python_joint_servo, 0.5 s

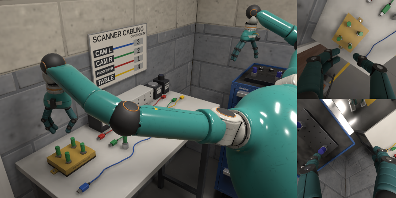R joints 169 100 -107 97 118 -115 -37, 413 -389 266, 0 1 -100, 33 94 1, 126, tips 0 -75 146, 12 74 147, -12 74 147. L joints 122 104 -78 62 -84 106 -144, 462 632 173, 4 4 -100, -65 -76 -6, 31, tips 0 25 145, 12 -24 147, -12 -23 147. Torso joints 364. Base. Camera -291 818 634, 72 -55 -44, -61 -80 0
right.servo_j([2.951, 1.737, -1.866, 1.700, 2.054, -2.014, -0.652])
right.gripper.move(0.126)
right.move_thumb(0.000, -0.075, 0.146)
right.move_index(0.012, 0.074, 0.147)
right.move_middle(-0.012, 0.074, 0.147)
left.servo_j([2.125, 1.807, -1.360, 1.080, -1.471, 1.845, -2.511])
left.gripper.move(0.031)
left.move_thumb(0.000, 0.025, 0.145)
left.move_index(0.012, -0.024, 0.147)
left.move_middle(-0.012, -0.023, 0.147)
torso.move(0.364)
base.move(0.000, 0.000, 0.000)

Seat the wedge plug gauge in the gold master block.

finish()
